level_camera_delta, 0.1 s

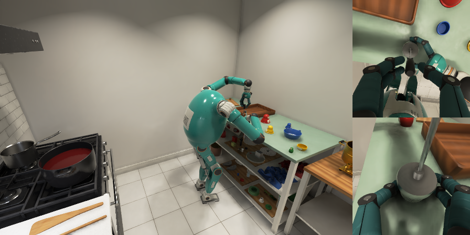R 668 772 1613, -10 53 84, 97 -13 20, 54, tips 0 -28 145, 12 48 147, -12 39 147. L 679 613 1615, 0 100 0, 49 0 -87, 25, tips 0 22 145, 12 -21 147, -12 -21 147. Base. Camera 795, -2 40 91, 100 4 0

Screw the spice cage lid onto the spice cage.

R500499500500500500485t500519494i500500500m500473494 L501499501500446500501t500500500i500500500m500500500
